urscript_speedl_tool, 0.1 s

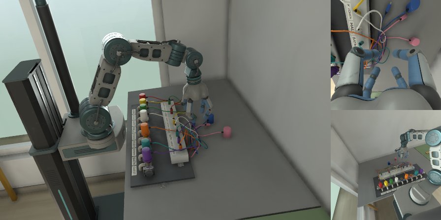R 80 623 971, 6 100 1, 82 -4 -56, 54, tips 0 -36 158, 37 0 158, 0 37 158, -37 0 158. Base. Camera 782, -5 52 85, 100 10 0

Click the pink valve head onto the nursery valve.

speedl(in_tool([0.093, 0.038, 0.007, 0.02, -0.06, 1.66]), a=5)
rq_move(170)
set_thumb([0.000, 0.000, 0.000])
set_index([0.000, 0.000, 0.000])
set_middle([0.000, 0.000, 0.000])
set_ring([0.000, 0.000, 0.000])
set_base([0.000, 0.000, 0.00])
